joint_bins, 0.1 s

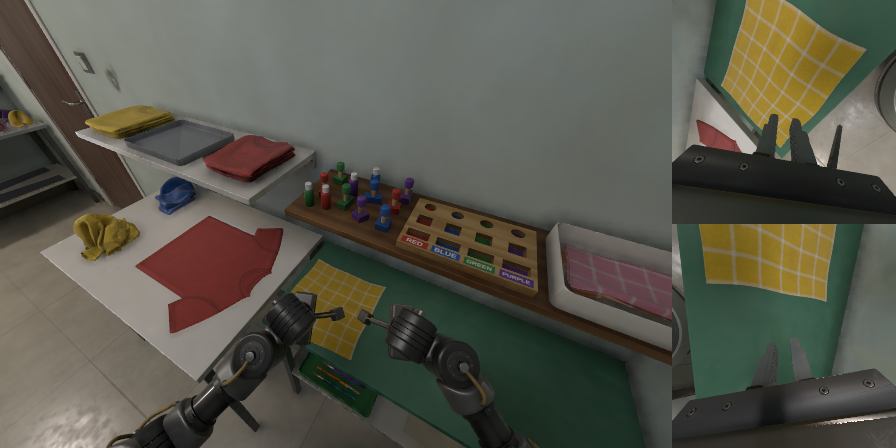R joints 7 10 -27 122 -30 -101 155, 453 -151 835, 49 -8 -87, 86 -12 50, 18. L joints 16 10 -44 114 1 -94 -54, 486 70 834, 50 -8 -86, -86 13 -50, 18. Torso joints 770. Base. Head 0 41. Camera 134 0 1473, 75 0 -66, 0 -100 0

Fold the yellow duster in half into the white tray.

128 128 128 128 128 128 128 43 128 128 128 128 128 128 127 41 126 128 128 128 128 128
